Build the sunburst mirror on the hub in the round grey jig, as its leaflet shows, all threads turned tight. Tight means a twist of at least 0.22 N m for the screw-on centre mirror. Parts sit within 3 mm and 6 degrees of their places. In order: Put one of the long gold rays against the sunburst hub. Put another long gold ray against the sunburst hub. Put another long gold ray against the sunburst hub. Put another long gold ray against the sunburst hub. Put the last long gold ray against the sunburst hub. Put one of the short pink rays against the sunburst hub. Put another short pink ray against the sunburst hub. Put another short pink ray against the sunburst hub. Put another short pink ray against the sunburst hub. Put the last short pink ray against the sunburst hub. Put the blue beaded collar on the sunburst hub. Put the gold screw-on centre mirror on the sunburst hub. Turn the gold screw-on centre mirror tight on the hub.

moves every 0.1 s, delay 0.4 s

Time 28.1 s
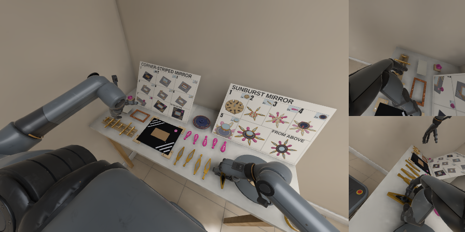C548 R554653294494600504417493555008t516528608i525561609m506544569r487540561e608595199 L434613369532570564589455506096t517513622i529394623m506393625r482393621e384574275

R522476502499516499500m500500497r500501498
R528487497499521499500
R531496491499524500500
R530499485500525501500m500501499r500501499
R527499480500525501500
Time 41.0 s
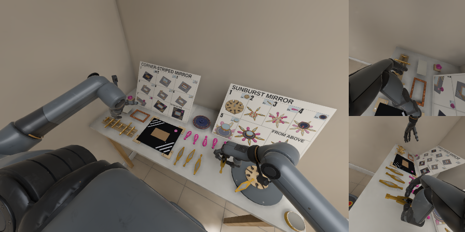C548 R556637305488599499429492570008t516529608i525561609m506545564r487542557e606599207 L434613369532570564589455506096t517513622i529394623m506393625r482393621e384574275

R557499506501499501500
R554502505
R538515504
R522528503
R509528501
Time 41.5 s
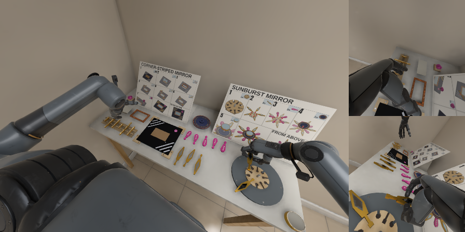C548 R591637309486599500428490569008t516529608i525561610m506545563r487542557e612590206 L434613369532570564589455506096t517513622i529394623m506393625r482393621e384574275

R502521500
R500511500
hold
hold
hold
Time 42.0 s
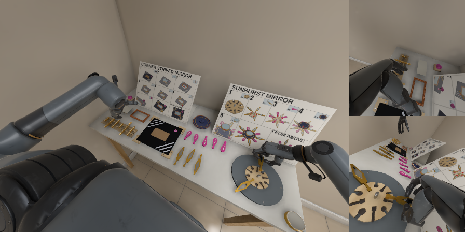C548 R602647310486599499428490569008t516529608i525561610m506545563r487542557e611592210 L434613369532571564589455506096t517513622i529394623m506393625r482393621e384574275

Rt503509497i499490494r500501499
R499502500500501502500
R499504501501502503500
R499504501
R500503501500501502500
R500503501
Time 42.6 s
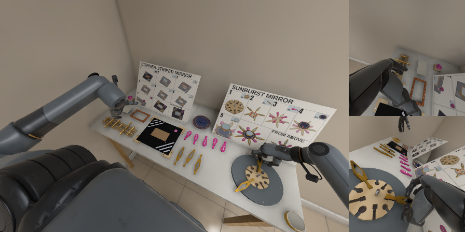C548 R602649310485599500428490569008t516528608i525561609m506545563r486543556e610593210 L434613369532570564589455506096t517513622i529394623m506393625r482393621e384574275

R500503500
R500503500
R500504500
R500504500
R500504500
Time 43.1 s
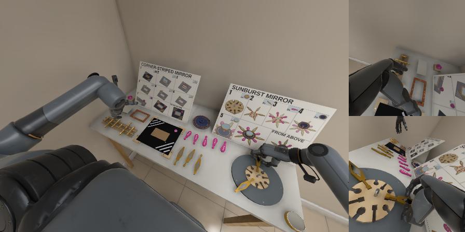C548 R601651311482598500430487570008t517528608i525561609m506545563r486543556e609595211 L434613369532570564589455506096t517513622i529394623m506393625r482393621e384574275

hold
hold
R500499500
R500495500500500499500
R500494500502499497500
R500494499504498496500
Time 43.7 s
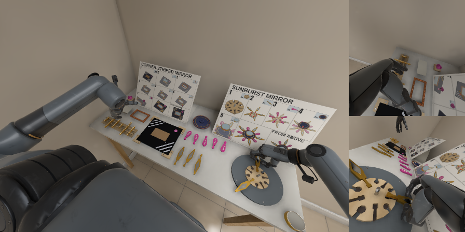C548 R602652311482598501430487570008t517528608i525561609m506545563r486543556e609595211 L435613369532570564589455506096t517513622i529394623m506393625r482393621e384574275

R500496499505498496500
R500498499504498496500
hold
hold
hold
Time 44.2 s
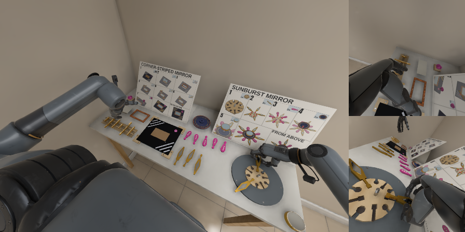C548 R602650311487599504428488568008t517528608i525561609m506545563r486543556e610594209 L434613369532570564589455506096t517513622i529394623m506393625r482393621e384574275

R500501500
R500501500498500501500
R500502501496500501500
R500502501497499501500
R500502500
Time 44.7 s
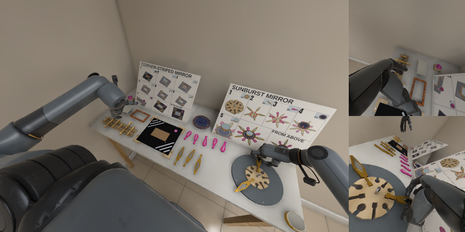C548 R602650311489599506427488567008t517528608i525561609m506545563r486543556e610594208 L434613369532570564589455506096t517513622i529394623m506393625r482393621e384574275

R500503500499500500500
R500503500
R500503500
R500503500
R500504500
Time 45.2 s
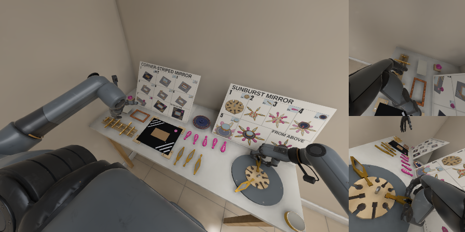C548 R602651311488599502427490567008t517528608i525561609m506545563r486543556e610594210 L434613369532570564589455506096t517513622i529394623m506393625r482393621e384574275

hold
hold
R500501500
hold
hold
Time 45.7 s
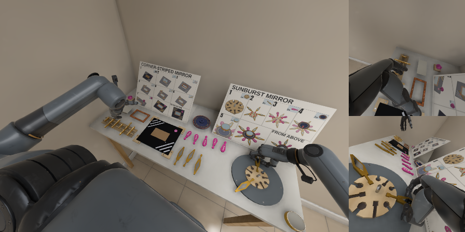C548 R602653311488599502427490567008t517528608i525561609m506545563r486543556e609595211 L434613369532570564589455506096t517513622i529394623m506393625r482393621e384574275

Rt502504498i500494497
R500500500t501500500i500499500
Rt500499500i500501500
R500497500t500498500i500502500
R500489500t499497501i500503500
R500480500501500500500t500497500i500504500m500500501r500500501
R497469499503500499500t500493500i501509500m500499505r500499505
R492463498505500497500t501495499m500500506
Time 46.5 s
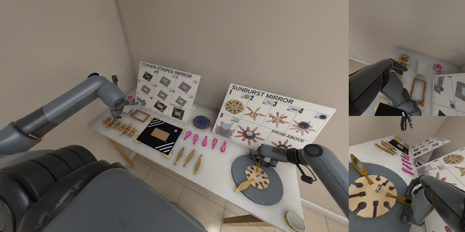C548 R602653311488599502427490567009t517528608i525562609m506545563r486543556e609595211 L434613369532570564589455506096t517513622i529394623m506393625r482393621e384574275

R482470497512501492500m500500506r500499505
R471481496519501488500m500500506r500499505
R461489494522501489500t500501500m500500505r500499505
R457493495522500491500m500499504r500499504
R453496495520500493500
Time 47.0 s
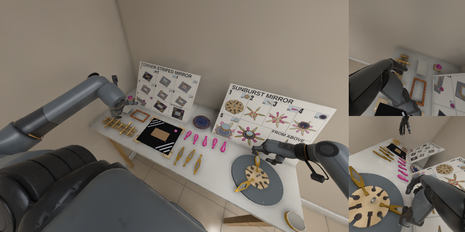C548 R599638311492599508426489567021t517521608i526571609m506545568r487542560e611591207 L434613369532570564589455506096t517513622i529394623m506393625r482393621e384574275

R449497496517499497500
R446497497511498501500m500500501
R445499498505498504500
R445501499497498507500
R447503499490497508500
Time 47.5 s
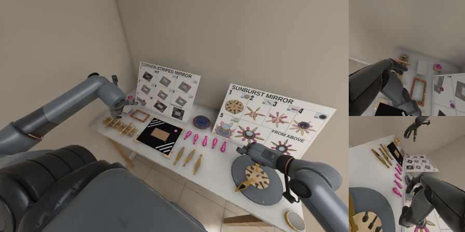C548 R577633309509589545424477561020t517521608i526572609m506544574r487541566e605596188 L434613369532570564589455506096t517513622i529394623m506393625r482393621e384574275

R452504501484497506500
R456506502480498505500e490517541
R458508502477498504500e489514547
R462511502477498502500
R473521502483499500500
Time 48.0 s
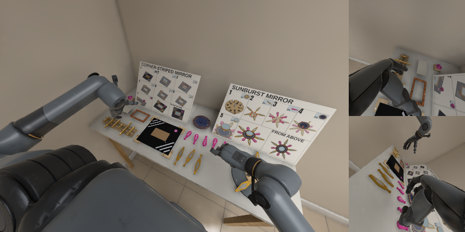C548 R548633309498591542425471559020t517521608i526572609m506544575r487541566e594609190 L434613369531570564589455506096t517513622i529394623m506393625r482393621e384574275

R485531501490500500500
R494530499495500500500
R499522499
R501512500
hold
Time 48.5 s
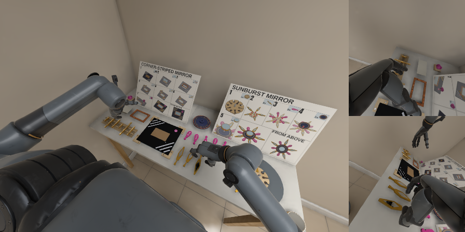C548 R529642308495600507424491564020t517521608i526572609m506544575r487541566e589615212 L435613369531571564589455506096t517513622i529394623m506393625r482393621e384574274

R500500500
hold
R500500500
R500503500
R499506500
R499506500
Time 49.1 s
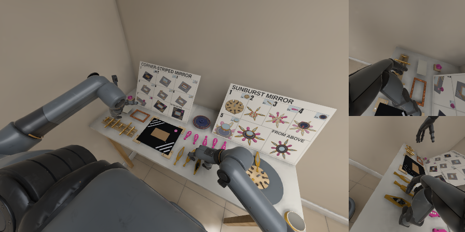C548 R528650308494600504424493564020t517521608i526572609m506544575r487541566e587616212 L434613369532570564589455506096t517513622i529394623m506393625r482393621e384574275

R499505500
R499505500501500500500
R500505500
R500505500500500500500
R500505500
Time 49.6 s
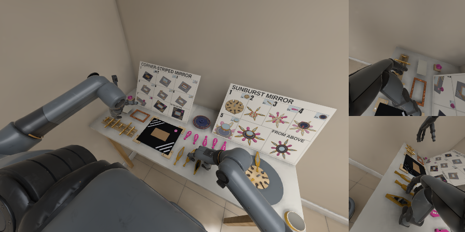C548 R528652308494600505424493564020t517521608i526572609m506544575r487541566e586616212 L434613369532570564589455506096t517513622i529394623m506393625r482393621e384574275

R500503500
hold
hold
Rt500505500i499495500
hold
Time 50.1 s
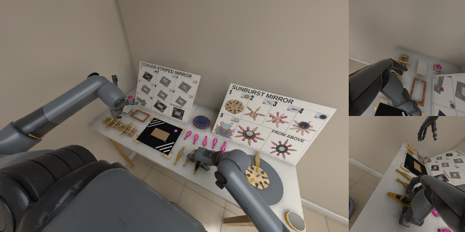C548 R527655308495600505424493564020t517521608i526572609m506544575r487541566e586617212 L434613369532570564589455506096t517513622i529394623m506393625r482393621e384574275

Rt500504500i499495500
Rt500502500i499494500
Ri499494500
Rt500501500i499494500
Rt500503500i499494500
Rt500500499i500498498
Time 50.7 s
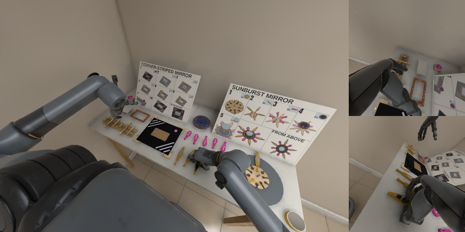C548 R527655308495600505424493564012t517526608i526566609m506544575r487541566e586617212 L434613369532570564589455506096t517513622i529394623m506393625r482393621e384574275

Rt501504498i500496497m500500498r500500498
Rt501508497i499493495m500500497r500500497
Rt501509497
Rt501509496i499491496m500500497r500500497
Rm500500497r500500497
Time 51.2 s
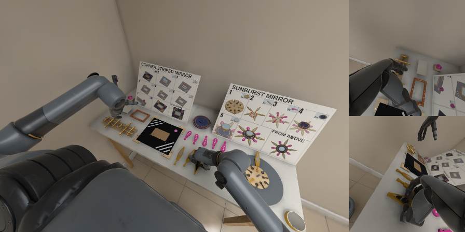C548 R527654308495600505424493564009t517526608i525561609m506544575r487541566e586617212 L434613369532570564589455506096t517513622i529394623m506393625r482393621e384574275

Rm500500497
Rm500500497r500500497
R500496500
R500486500m500500497r500501497
R501473500
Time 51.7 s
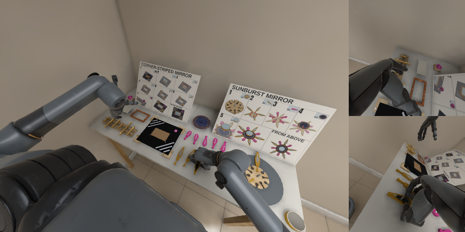C548 R527654309495600505424493564008t517528608i525561609m506544570r487541561e586617212 L434613369532570564589455506096t517513622i529394623m506393625r482393621e384574275

R503462498500499500500m500500497r500501498
R513464493500496500500
R530475485500492500500e521486489
R543487479500489500500m500501498r500501499e524482479
R548495475499487500500e525479474
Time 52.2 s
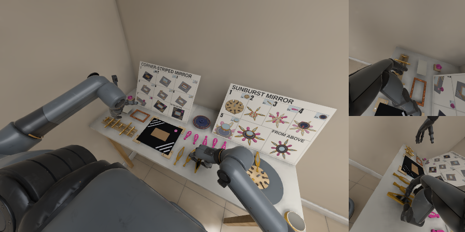C548 R528646308494600505424492564008t517528608i525561609m506544566r487542558e587616213 L434613369532570564589455506096t517513622i529394623m506393625r482393621e384574275

R550499475499487500500e522478474
R550500475499487500500e519478475
R550501475499487500500e516479478
R550501476499487499500
R550501475499487500500
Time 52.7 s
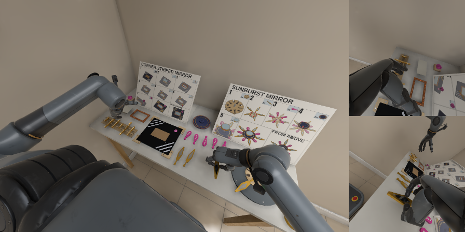C548 R547637299494600504414493550008t516529607i525561609m506545563r486543556e598608206 L434613369532570564589455506096t517513622i529394623m506393625r482393621e384574275

R551500475499487500500
R550500475500487500500
R550501475500487500500
R543509479499489500500
R531522486499492500500
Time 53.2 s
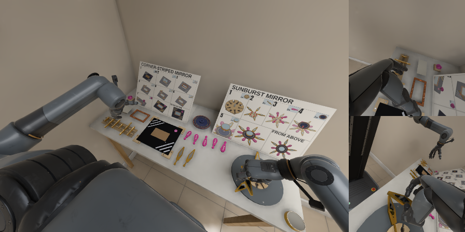C548 R574637285494600503404493528008t516529607i525561609m506545563r486543556e606596193 L434613369532570564589455506096t517513622i529394623m506393625r482393621e384574275

R517529492499495500500
R507526496
R501517499
R500508500
hold
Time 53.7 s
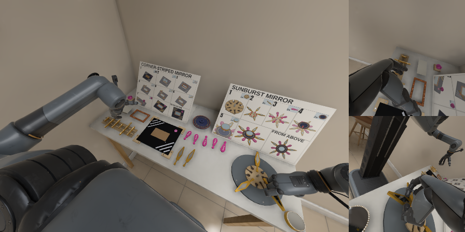C548 R596644274493600501401493508008t516529607i525561609m506545563r486543556e609591189 L434613369532570564589455506096t517513622i529394623m506393625r482393621e384574275

hold
hold
R500500500501500499500t503508496
R500501500504500499500
R499503499506500500500
R499503499505499500500
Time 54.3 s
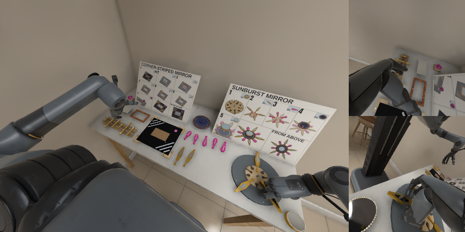C548 R596649274493600501401493508008t516529607i525561609m506545563r486543556e608593190 L434613369532570564589455506096t517513622i529394623m506393625r482393621e384574275

R500502500
R500503501
R500504501
R500503500
R500503499
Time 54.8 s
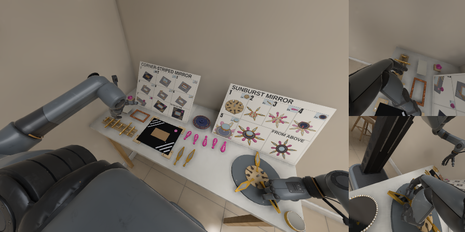C548 R596650274494600508400493506008t517529607i525561609m506545563r486543556e607593187 L434613369532570564589455506096t517513622i529394623m506393625r482393621e384574275

R500504499
R500503500
hold
hold
Rt502506498i499492497
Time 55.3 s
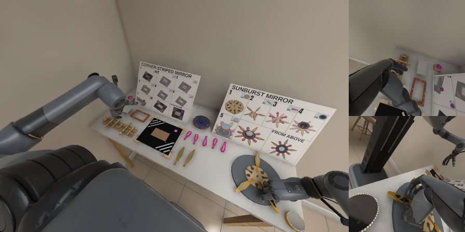C548 R596652274494600508400493506008t516529607i525561609m506545563r486543556e607593187 L434613369532570564589455506096t517513622i529394623m506393625r482393621e384574275

Rt501502499i500497499
R500499500t500499500i500501500
R500497500t500498500i500502500
R500489500t500497500i500503500
R499479500t500495500i500507500m500499503r500499502
R495468502501502499500t501494500i501508500m500500506r500498506
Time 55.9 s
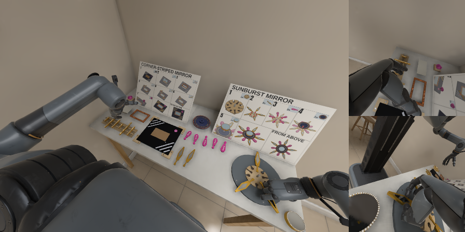C548 R596652274494600508400493506008t516529608i525561609m506545563r486543556e607594188 L434613369532570564589455506096t517513622i529394623m506393625r482393621e384574275

R487462506503504498500t501496500m500501507r500498507
R473473513505508498500m500500506r500498506
R460487520507512498500m500500505r500499505
R453495524508514499500m500499504
R452497525508515501500m500499503
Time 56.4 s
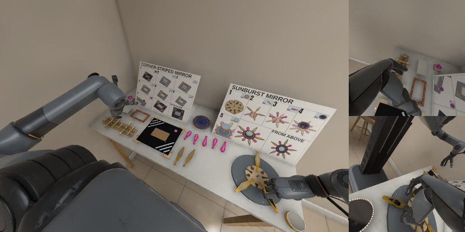C548 R594641275495599509401494508018t517522608i526569609m506544567r487541560e608590185 L434613369531570564589455506096t517513622i529394623m506393625r482393621e384574275

R452498525507515504500
R453499526506514505500m500500501
R452499527504514506500
R452500527502514508500e478530519
R452501527499514508500e474532525
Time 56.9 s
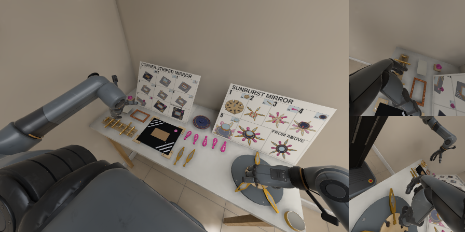C548 R575635286501598520404495528019t517521608i526570609m506544574r487540566e605595184 L434613369531570564589455506096t517513622i529394623m506393625r482393621e384574275

R452502527496514508500e473529530
R452503528493513507500e471526536
R454503528491513506500
R454504527488513505500
R457508526486512503500
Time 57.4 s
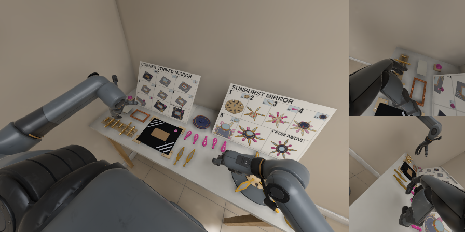C548 R546634302494597524418482555019t517521608i526570609m506544575r487540566e592612198 L434613369531570564589455506096t517513622i529394623m506393625r482393621e384574275

R468520520488509501500
R480530512492506500500
R491531505
R498524501500501500500
R500513499
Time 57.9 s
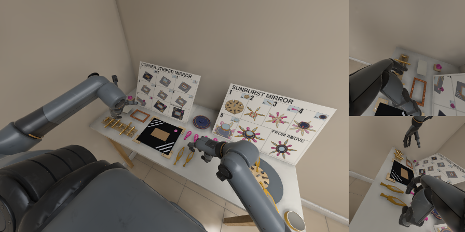C548 R524637314489599507434488574019t517521608i526570609m506544575r487540566e579620217 L434613369531570564589455506096t517513622i529394623m506393625r482393621e384574275

R500504499
hold
hold
R500503500
R500506500
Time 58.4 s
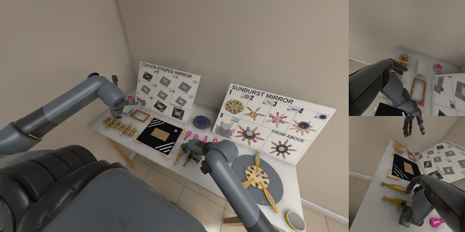C548 R518649317489599500438493578019t517521608i526570609m506544575r487540566e574621220 L434613369532570564589455506096t517513622i529394623m506393625r482393621e384574275

R500506500499500501500
R500505500
R500505500500500500500
R500506499
R500505500
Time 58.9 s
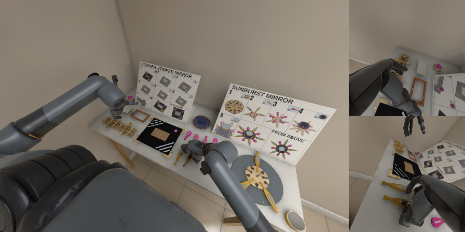C548 R518651317489599500438493578019t517521608i526570609m506544575r487540566e574621219 L434613369532570564589455506096t517513622i529394623m506393625r482393621e384574275

R500505500
hold
hold
hold
Rt500505500i500494500
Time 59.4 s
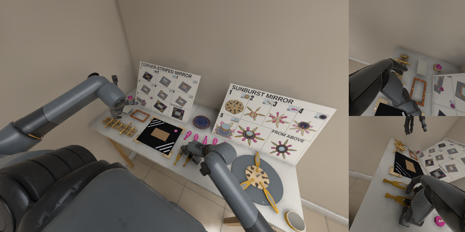C548 R518654317489599500438493578019t517521608i526570609m506544575r487540566e574622219 L434613369532570564589455506096t517513622i529394623m506393625r482393621e384574275

hold
hold
Ri500494500
Rt500502500i500494500
Rt500502500i500494500
Rt500499500i500499499
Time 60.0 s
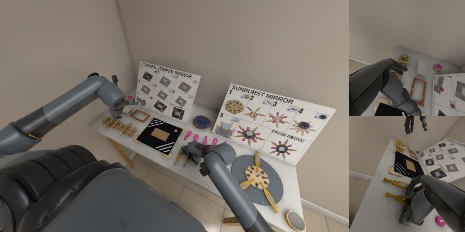C548 R518655317489599500438493578014t517525608i526566609m506544575r487540566e574622218 L434613369532570564589455506096t517513622i529394623m506393625r482393621e384574275

Rt501502498i500497497m500500499
Rt501506497i500494496m500500497r500500497
Rt501509497i499492496
Rm500500497r500500497
Rt501509497i499490496m500500497r500500497
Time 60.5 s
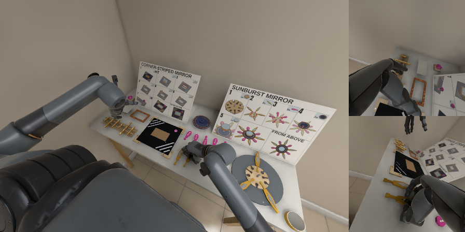C548 R518654317489599500438493578009t517526608i525561610m506544575r487540566e574622218 L434613369532570564589455506096t517513622i529394623m506393625r482393621e384574275

Ri499490495m500500497r500500497
Rm500500497r500500497
hold
R500495500m500500497r500501497
R500486500
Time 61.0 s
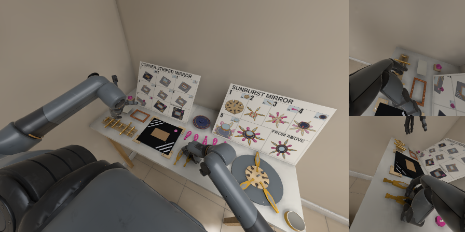C548 R518654317489599500438493578008t517528608i525561609m506544571r487540563e574622218 L434613369532570564589455506096t517513622i529394623m506393625r482393621e384574275

R502473500
R505461499500502500500m500500497r500501499e502498506
R516463495500506500500e503499498
R532475490500511499500e507500484
R545489486499515499500m500501499r500501499
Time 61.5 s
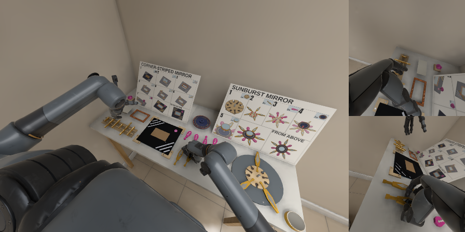C548 R518650317489599500438493578008t516528608i525561609m506544566r487541558e575621220 L434613369532570564589455506096t517513622i529394623m506393625r482393621e384574275

R550496485500516500500
R551499486500517499500
R551500486500517499500
R551501486500517499500
R551501485500517499500
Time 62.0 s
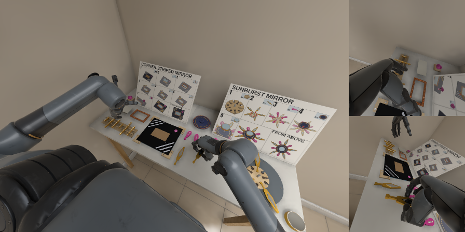C548 R531637313489599502451493587008t516528608i525561609m506544564r487542557e577621214 L435613369532570564589455506096t517513622i529394623m506393625r482393621e384574275

R550500485500517500500e497498475
R551500486500518500500
R551500486500518500500
R551500486500517499500
R550500485500517499500
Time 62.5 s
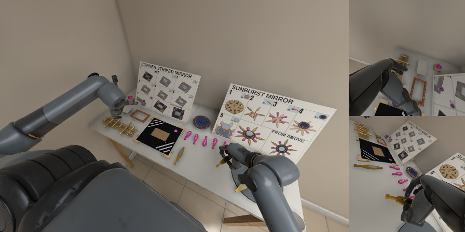C548 R562637305491599506484493598008t516528608i525561609m506545563r486543556e579619193 L434613369532570564589455506096t517513622i529394623m506393625r482393621e384574275

R550500485500517500500
R551500486501517500500t503508496
R550500486501517500500
R543508488501515500500
R532522491500511500500
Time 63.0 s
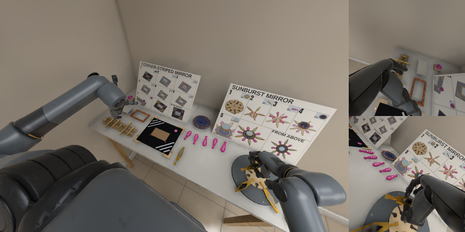C548 R587636298493599508514493599008t516528608i525561609m506545563r486543556e578617185 L434613369532570564589455506096t517513622i529394623m506393625r482393621e384574275

R519528495500507500500
R508525498
R501517500
R499508500
hold
